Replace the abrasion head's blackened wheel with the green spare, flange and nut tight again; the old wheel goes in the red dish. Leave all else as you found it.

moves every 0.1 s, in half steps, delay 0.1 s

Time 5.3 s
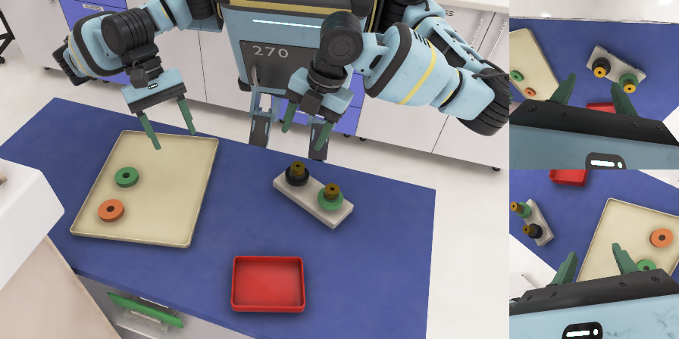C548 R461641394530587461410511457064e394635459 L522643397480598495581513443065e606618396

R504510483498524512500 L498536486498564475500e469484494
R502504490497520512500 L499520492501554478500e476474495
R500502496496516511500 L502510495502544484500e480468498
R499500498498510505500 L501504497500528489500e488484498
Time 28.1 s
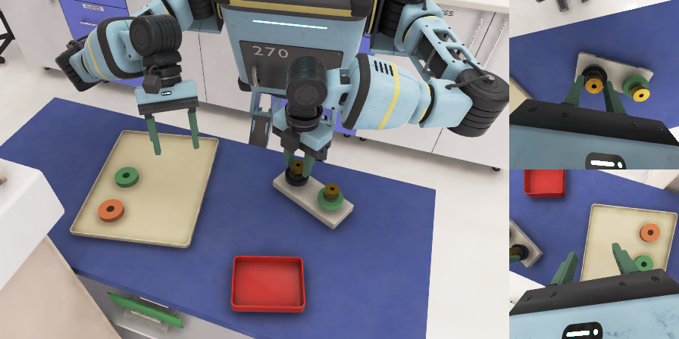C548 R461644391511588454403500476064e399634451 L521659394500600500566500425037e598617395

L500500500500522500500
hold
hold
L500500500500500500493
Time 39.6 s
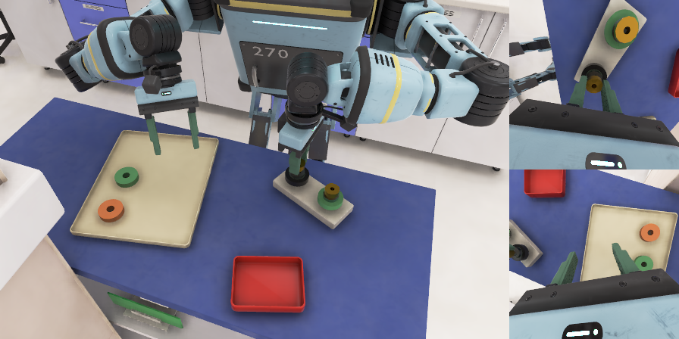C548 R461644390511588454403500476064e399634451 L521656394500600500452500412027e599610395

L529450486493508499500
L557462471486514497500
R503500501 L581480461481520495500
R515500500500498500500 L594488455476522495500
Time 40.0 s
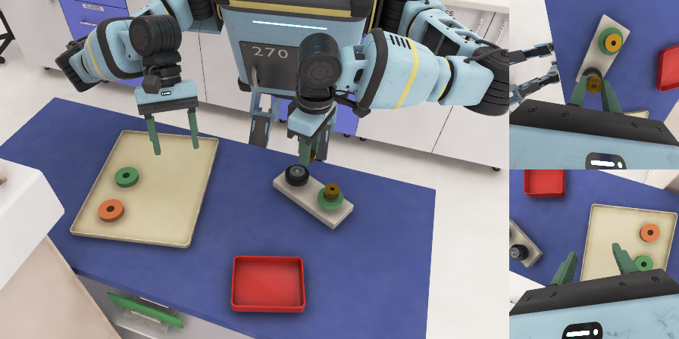C548 R461644391511588454403500476064e399634451 L528648391501600494446496416027e604605396

R535500500500496500500 L596490455476524495500
R557502502497492499500e518484475 L596490455476524495500
R575502503497490499500e526480465 L593492454476524495500
R590502503497488499500e545490453 L595490453476524495500
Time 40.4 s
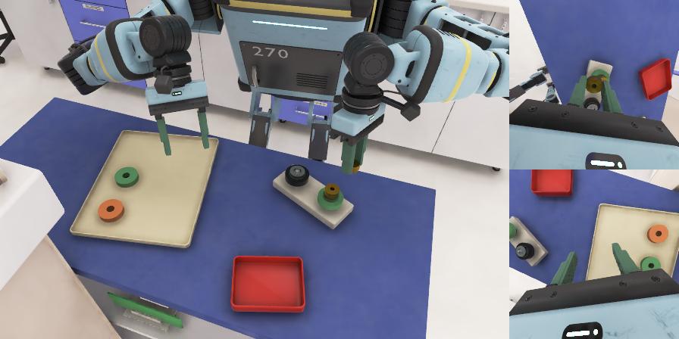C548 R468644391513588454404500472064e402633448 L548645381501597477432484428027e623606404

R600504501497488499500 L594492455478522494500
R603504502497486499500 L589492458479520496500
R604504504497486499500 L578492463481520495500
R602502504495486498500 L558492473483516496500
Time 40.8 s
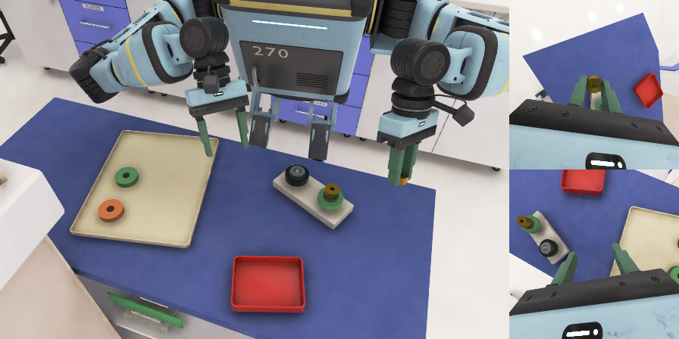C548 R492645392519587454407500462064e417632434 L570643370499591459420475446027e645609419

R601504502495486498500 L538496482488510498500
R598514501497488499500 L519498490
R592522502497488499500
R566528502 L500500500
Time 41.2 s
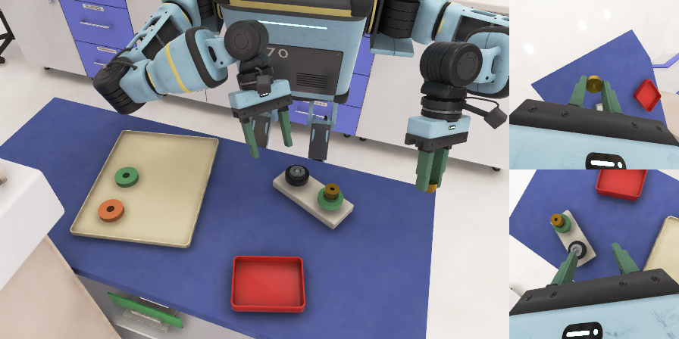C548 R511646392523586454411500455064e429632428 L578643367497588453416472453027e649610423

R540528502
R520518502
R509508501
hold
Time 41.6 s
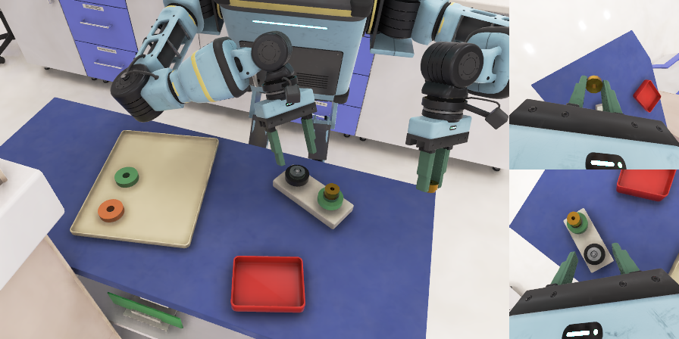C548 R522651393525585454412500452064e437635425 L578643367497588453416472453027e649610423

R500502500
hold
hold
hold
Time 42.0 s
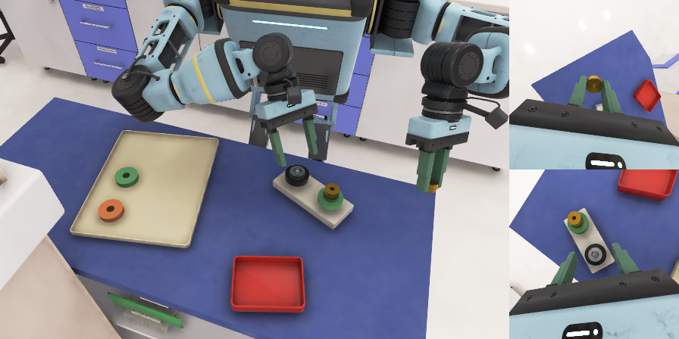C548 R522652393525585454412500452064e437635425 L578643367497588453416472453027e649610423

R504510498500500500482
R507524497
R506538498
R502542499
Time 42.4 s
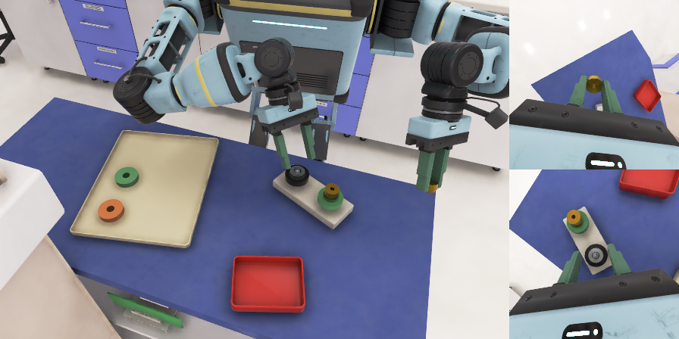C548 R523655393525585454412500452046e438636426 L578643367497588453416472453027e649610423

R500536500
R501524502
R501514502
R500504500
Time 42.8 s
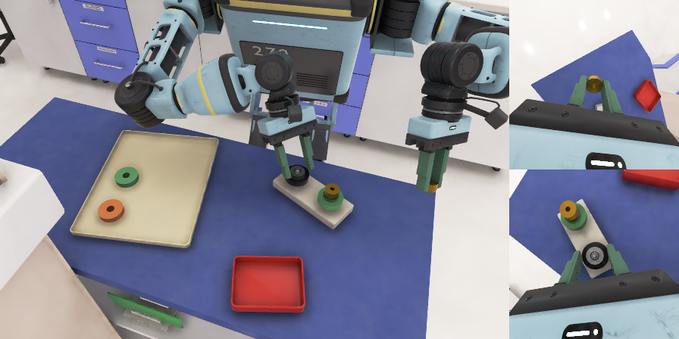C548 R523662393525585454412500452046e437641427 L578643367497588453416472453027e649610423

hold
hold
R498500501500500500494
hold
R500500500500500500494
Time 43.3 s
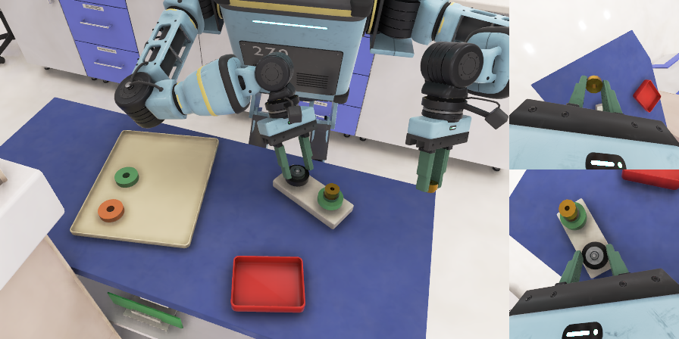C548 R523662393525585454412500452040e437641427 L578643367497588453416472453027e649610423

R500500500500500500494
R500500500500500500494
R500500500500500500494
R500500500500500500494
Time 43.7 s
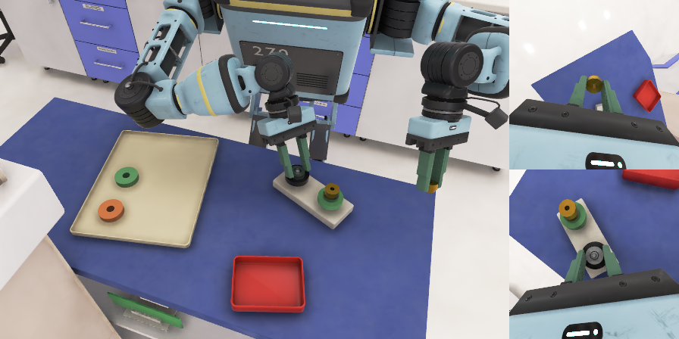C548 R523662393525585454412500452030e437641427 L578643367497588453416472453027e649610423

R500500500500500500494
hold
R500500500500500500494
R500492500
R500482500
R495468504
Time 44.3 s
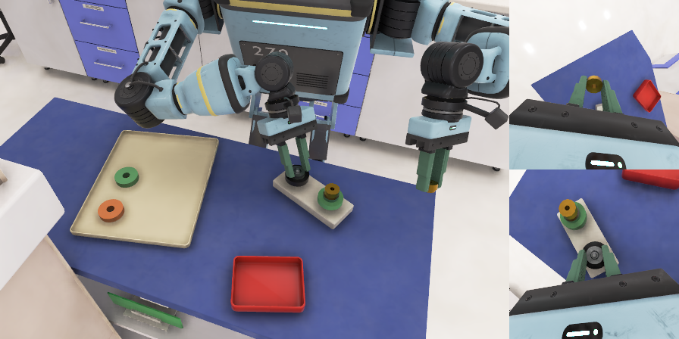C548 R523662393525585454412500452029e437641427 L578643367497588453416472453027e649610423

R484456513
R466466532
R441494551
R432528560
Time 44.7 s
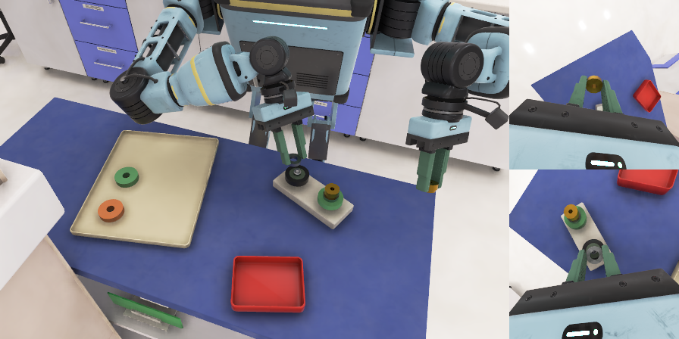C548 R519654396525585454412500452029e434637427 L578643367497588453416472453027e649610423

R438554555
R457570538
R478574520
R494562507
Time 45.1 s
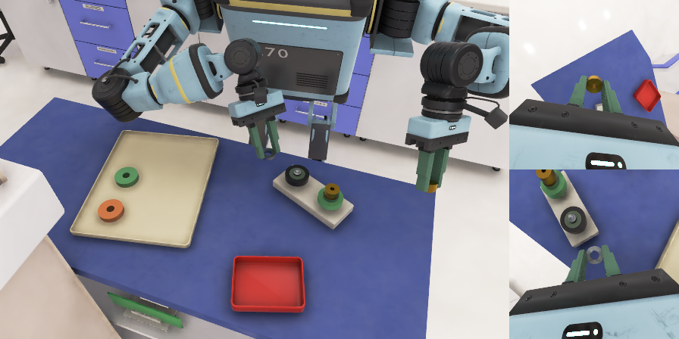C548 R507664407526585453412500452029e421645437 L577643367497588453416472453027e649610423

R498546501
R500526500e494506507
hold
hold
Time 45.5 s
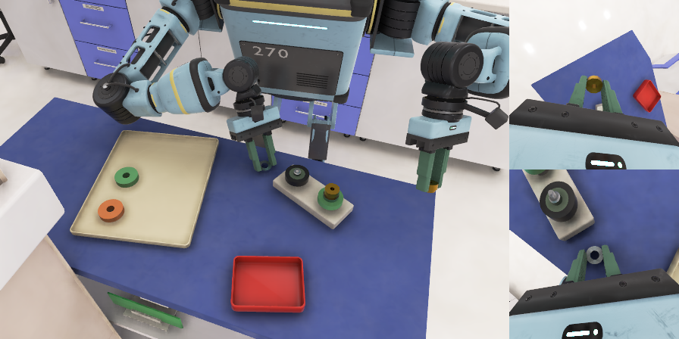C548 R506674408526585454412500452029e418650441 L578643367497588453416472453027e649610423

R500502500500500500537
hold
hold
hold
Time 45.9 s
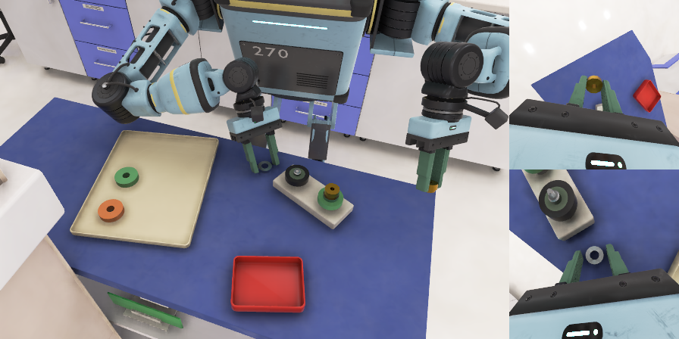C548 R506675408526585453412500452051e418650441 L578643367497588453416472453027e649610423

hold
hold
R500498500
R500486500
R500468500
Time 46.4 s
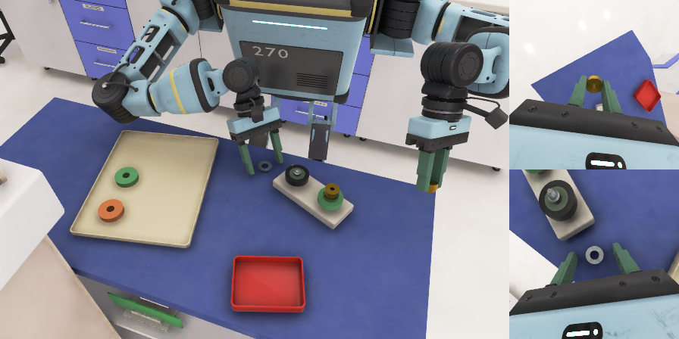C548 R506674408526585454412500452066e418650441 L578643367497588453416472453027e649610423

R502446499
R505428496
R521426482503500501500
R540434466
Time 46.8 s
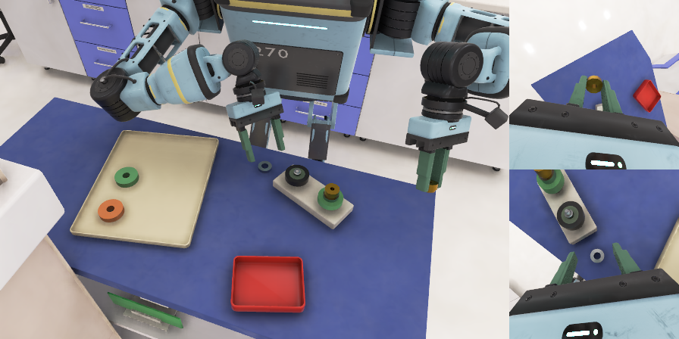C548 R507662407526585454412500452066e420644437 L578643367497588453416472453027e649610423

R557460450503500501500
R564484442
R554500453501500502500
R538502466
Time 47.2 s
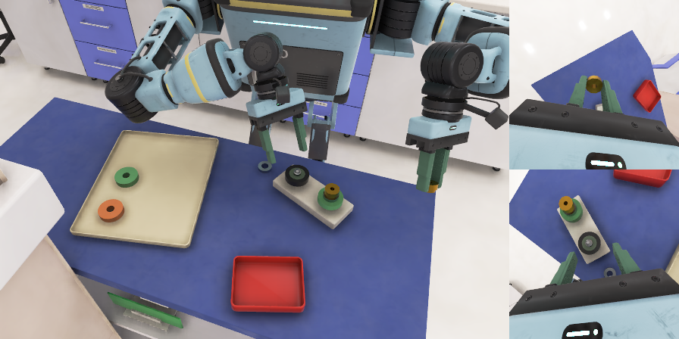C548 R519654397525586455412500452066e433637428 L578643367497588453416472453027e649610423

R520502481
R508500492
hold
R502500499
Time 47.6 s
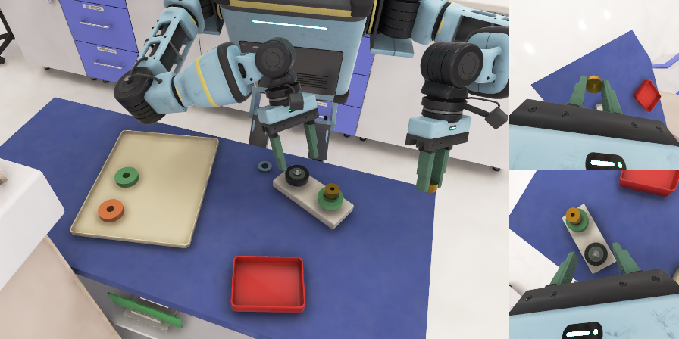C548 R523655393524586455412500452066e438636425 L578643367497588453416472453027e649610423

hold
hold
hold
R500514500
R500526500502500499500
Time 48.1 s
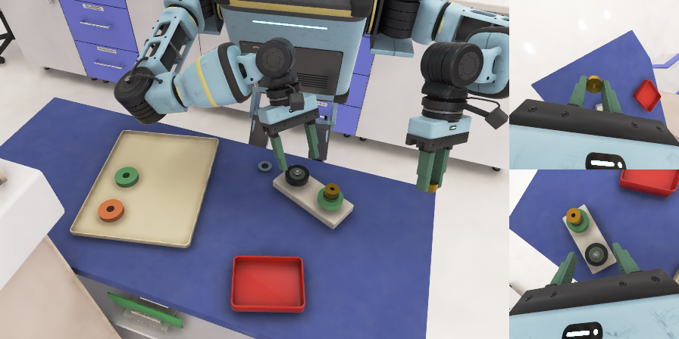C548 R523655393524586455412500452066e438637426 L578643367497588453416472453027e649610423

R500536500
R500540500
R500536500
R501526502
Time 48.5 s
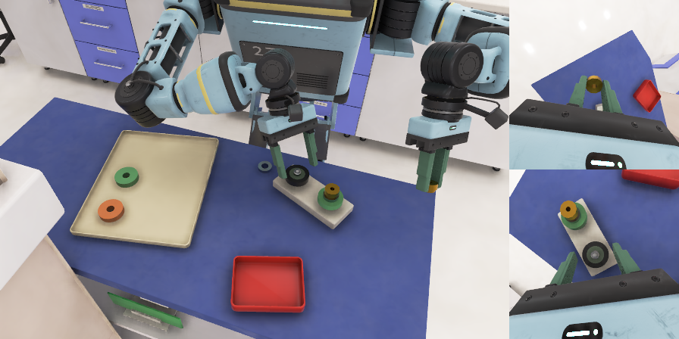C548 R523662393525586456412500452066e437640427 L578643367497588453416472453027e649610423

R500512500
hold
R500500500
hold
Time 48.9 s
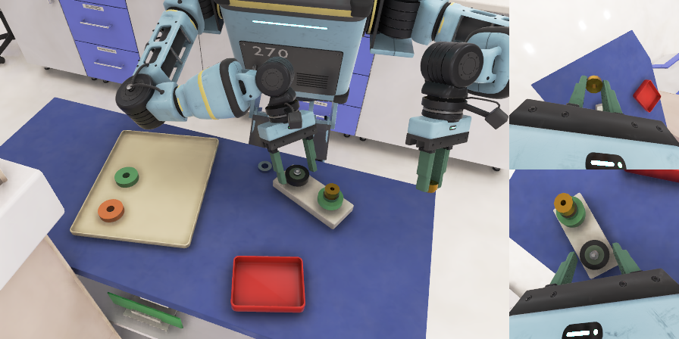C548 R523665393525586456412500452066e437642428 L578643367497588453416472453027e649610423

R500500500500500500494
hold
R500500500500500500494
hold
R500500500500500500494
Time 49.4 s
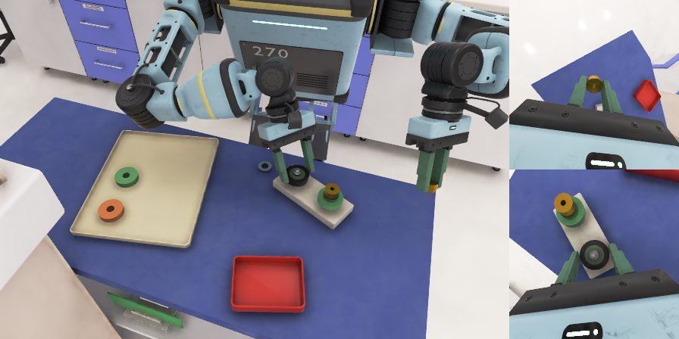C548 R523665393525586456412500452054e437642428 L578643367497588453416472453027e649610423

hold
R500500500500500500494
hold
R500498500500500500494
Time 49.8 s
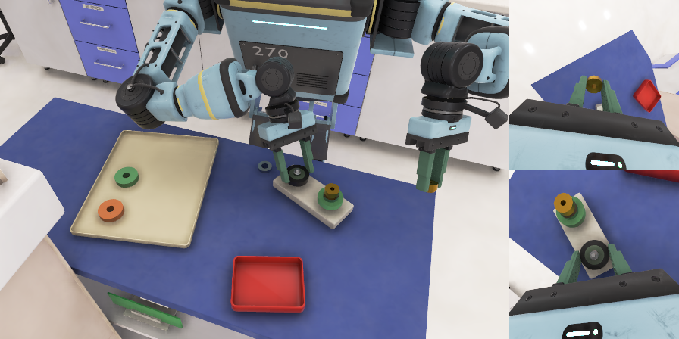C548 R523665393525586456412500452050e437642428 L578643367497588453416472453027e649610423

R500488500
R500474500
R501460502
R499448498
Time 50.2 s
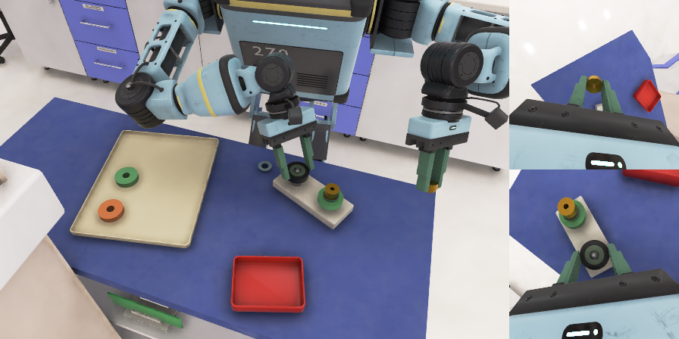C548 R523662393525586456412500452050e437641427 L578643367497588453416472453027e649610423

R494444476500506500500
R486446452500512500500
R478470429500516500500
R473494411500520500500
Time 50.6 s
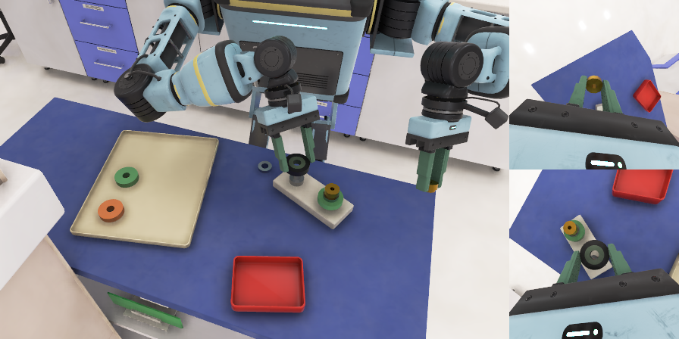C548 R521650386522586455410501457050e439634425 L578643367497588453416472453027e649610423

R470506404501524502500
R469506402501524502500
R470508404500522500500
R470508404500522500500
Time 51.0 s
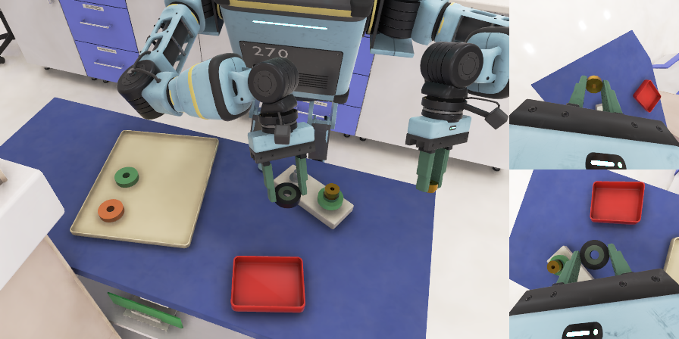C548 R515652365513587453404500473050e442630423 L578643367497588453416472453027e649610423

R470510404500524500500
R471516408500522500500
R473530411500518500500
R477540421498514501500
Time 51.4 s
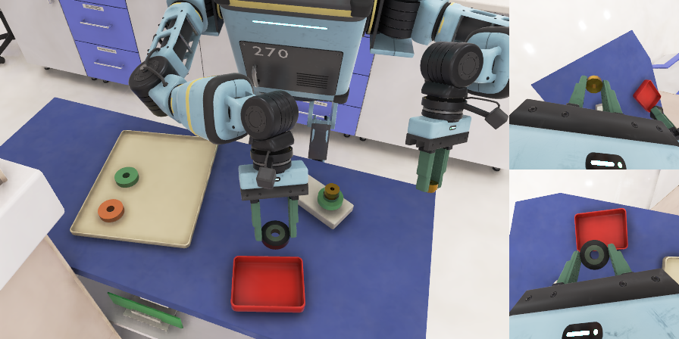C548 R509656343505588453400501490050e452626421 L578643367497588453416472453027e649610423

R482542442498510501500
R490534465
R495522483
R499510494
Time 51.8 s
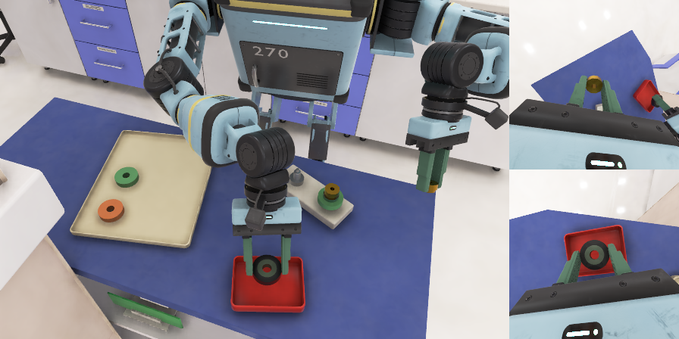C548 R506663334503588453400500495050e457627420 L578643367497588453416472453027e649610423

R501504497
R500502500
hold
hold
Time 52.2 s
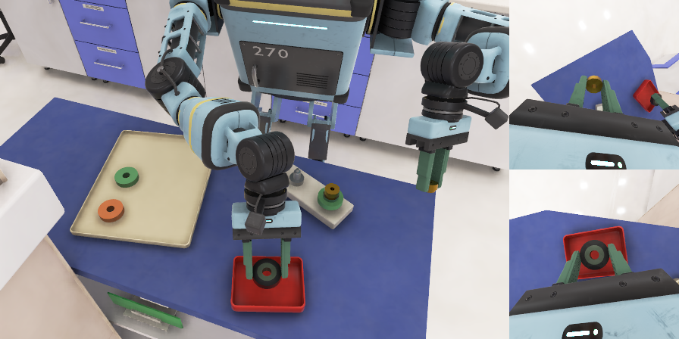C548 R506664333503588452400500495050e458627420 L578643367497588453416472453027e649610423

hold
R502512499
R506524499
R504536500
R502540499
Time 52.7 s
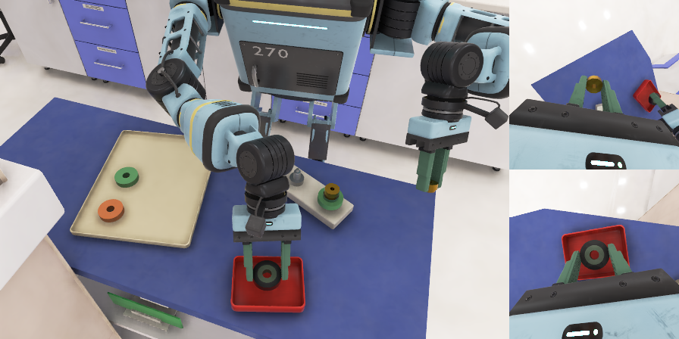C548 R507667333503588452400500494050e459629421 L578643367497588453416472453027e649610423

R497536499
R500524500
R500510500
hold
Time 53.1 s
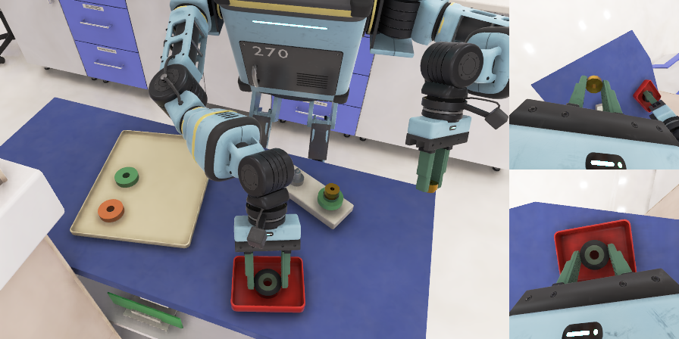C548 R507673333503588452400500495050e459632421 L578643367497588453416472453027e649610423

hold
R500502500500500500515
hold
hold
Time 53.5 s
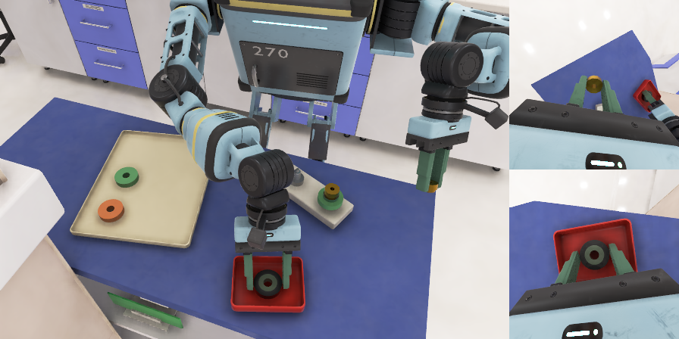C548 R507674333503588452400500495065e459632421 L578643367497588453416472453027e649610423

hold
R500490500
R500474500
R495450504
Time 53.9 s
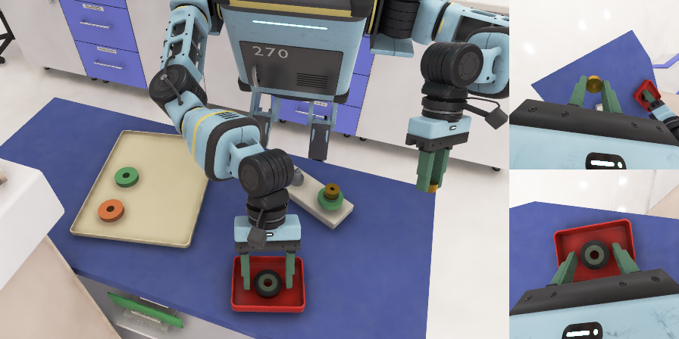C548 R507672333503588452400500495065e459631421 L578643367497588453416472453027e649610423

R488428512
R468434527500502500500
R441462549500504500500
R421488564500506500500
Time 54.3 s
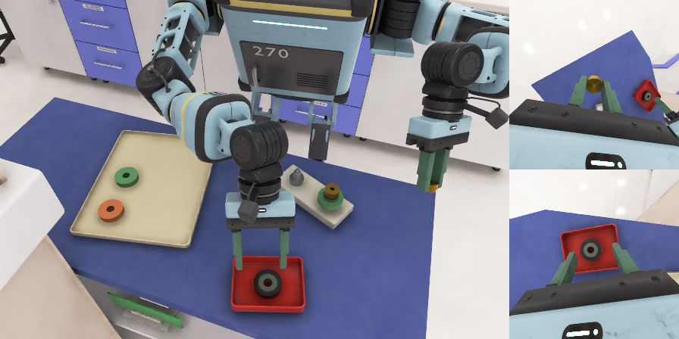C548 R502660338502587452400500495065e453627421 L578643367497588453416472453027e649610423

R414498569500506500500
R414502569500506500500
R414502569500506500500
R413502572502508499500
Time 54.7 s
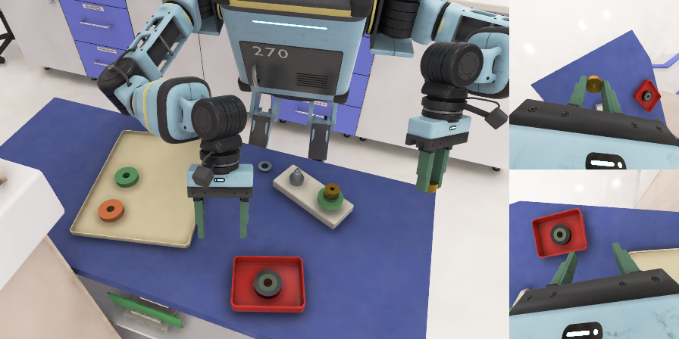C548 R483658352500587451400500500065e430631427 L578643367497588453416472453027e649610423

R413502572503508501500
R414504569501506502500
R414502569500506500500
R413502572502506499500
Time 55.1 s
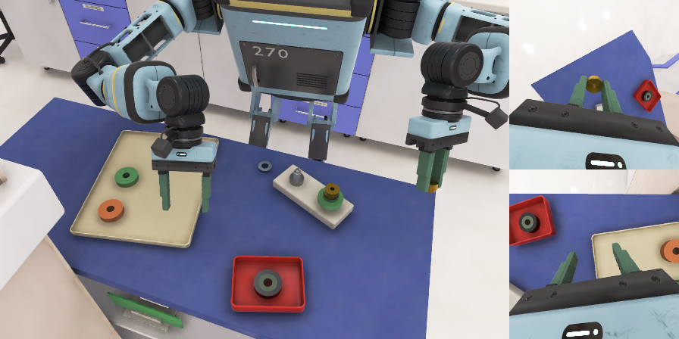C548 R465659367497587450400500505065e412634439 L578643367497588453416472453027e649610423

R413502572502506499500
R412502570500508500500
R414502569500508500500
R415506571500506500500
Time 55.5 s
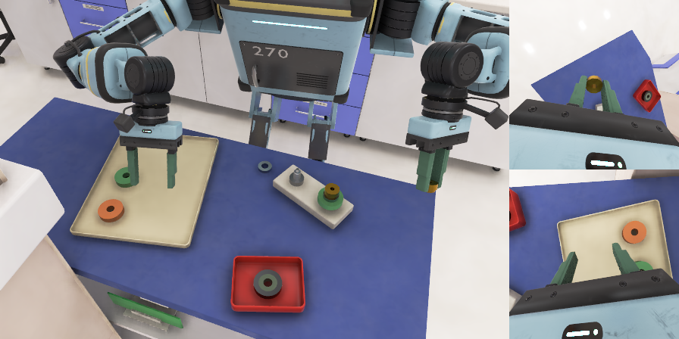C548 R446658382495587450401500510065e396635456 L578643367497588453416472453027e649610423

R415512571500506500500
R424516561
R443522546
R464520528
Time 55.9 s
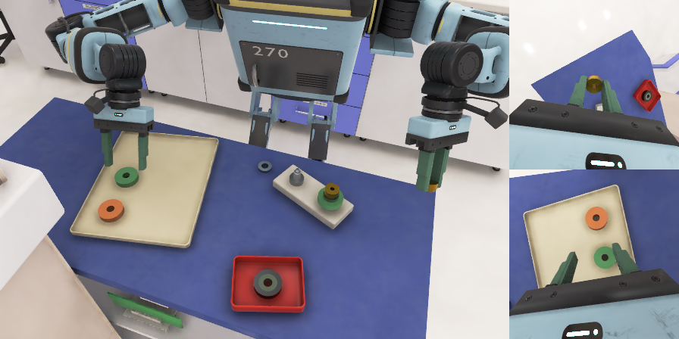C548 R429661396493586450401500514065e384632477 L577642367497588453416472453027e649610423

R482514514
L500500500
R499502503
hold
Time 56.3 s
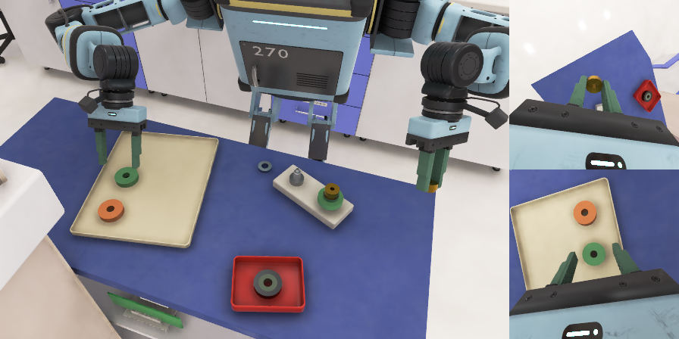C548 R425664399493587450401500513065e382631485 L578643367497588453416472453027e649610423

hold
hold
R505510496
R508522494
R507534497
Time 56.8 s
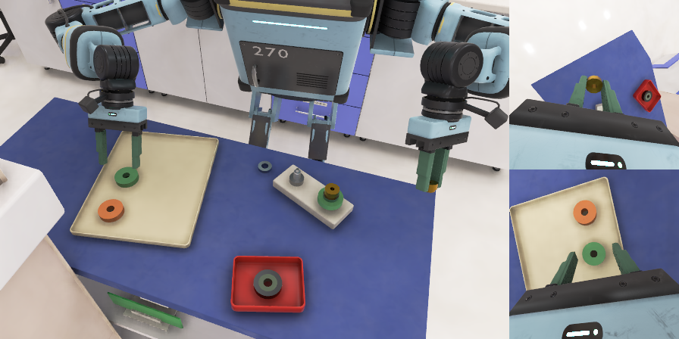C548 R426664398493587450401500513065e382631485 L578643367497588453416472453027e649610423

R502538499
R500532500
R500522500
R500512500
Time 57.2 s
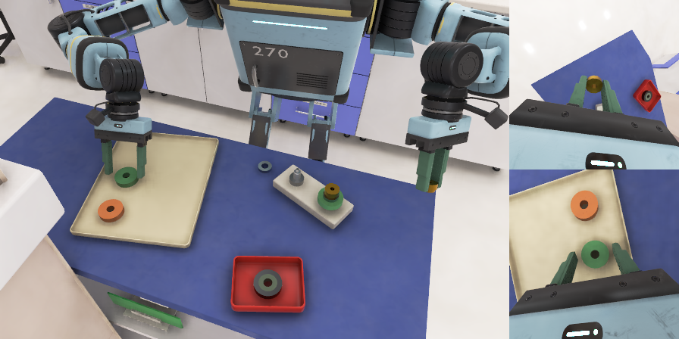C548 R427672398493587450401500513065e382634485 L578643367497588453416472453027e649610423

hold
hold
R500500500500500500494
hold
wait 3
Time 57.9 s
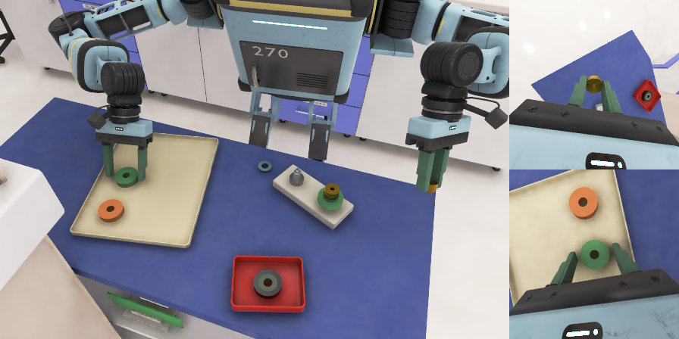C548 R427673398493587450401500513065e383634485 L578643367497588453416472453027e649610423

R500500500500500500494
hold
R500500500500500500494
hold
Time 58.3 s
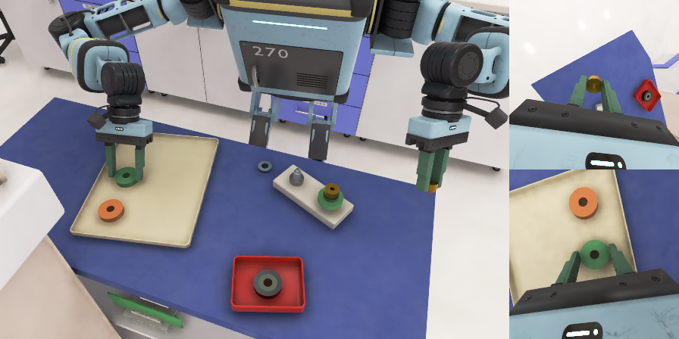C548 R427673398493587450401500513053e383634485 L578643367497588453416472453027e649610423

hold
R500498500
R502484499500500500494e498490496
R506466499e500486489
R515444500e502484480
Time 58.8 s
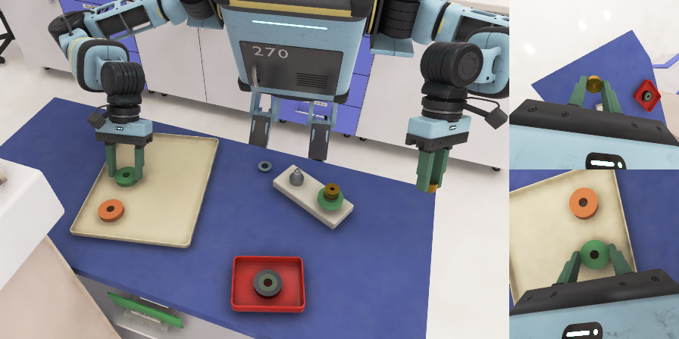C548 R427672398493587450401500513051e382634485 L578643367497588453416472453027e649610423

R528430499
R552430495500492500500
R577442493500484500500
R595462492500480500500
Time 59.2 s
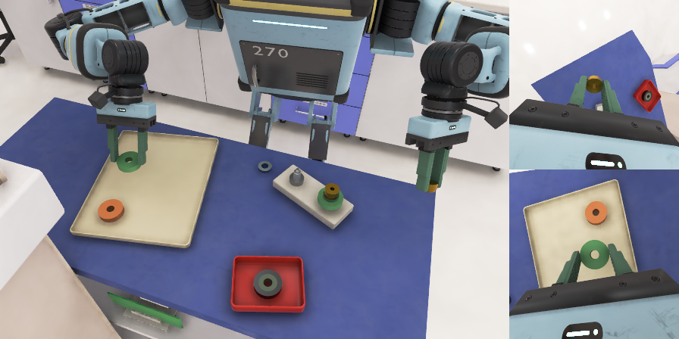C548 R433658398495587450401500511051e384631478 L578643367497588453416472453027e649610423

R603480493500478500500
R605492492500478500500
R608494493500480500500e549504420
R608494493500478500500
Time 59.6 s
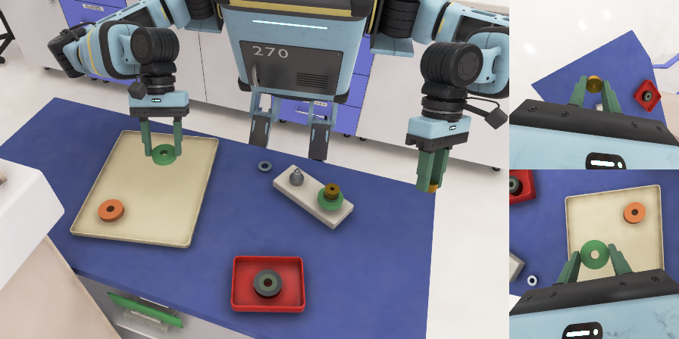C548 R455653396502586450400500496051e392633461 L578643367497588453416472453027e649610423

R605494492500478500500
R603496493500478500500
R606494494500478500500
R608494493500478500500
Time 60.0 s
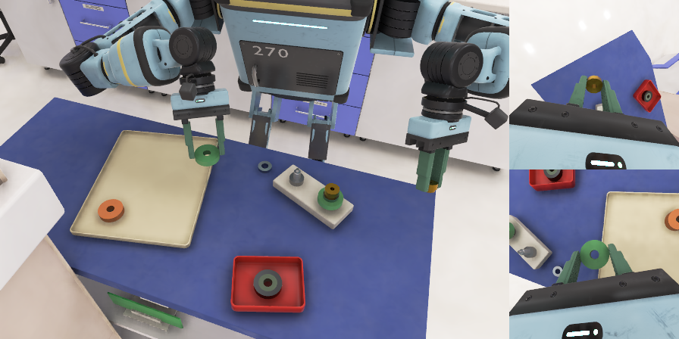C548 R481652395511587451403499477051e409634441 L578643367497588453416472453027e649610423

R606494494499478498500
R606494494499480498500
R606496494500480500500
R604504495500478500500
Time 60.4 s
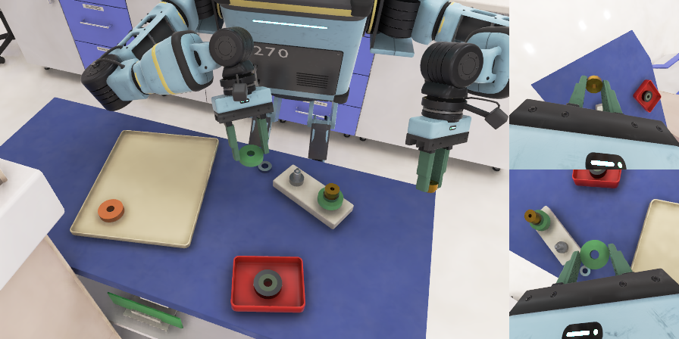C548 R504650394519587454407500463051e426633430 L577643367497588453416472453027e649610423

R596518496499480498500
R568528497499488498500
R538534497
R517526499
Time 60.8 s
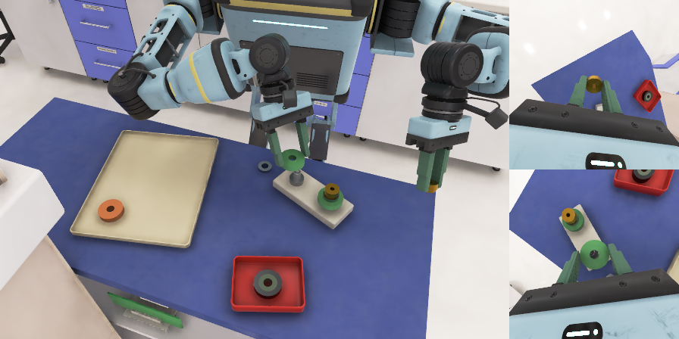C548 R521654393524587456412500452051e436634426 L578643367497588453416472453027e649610423

R506512499
hold
R500502500
hold
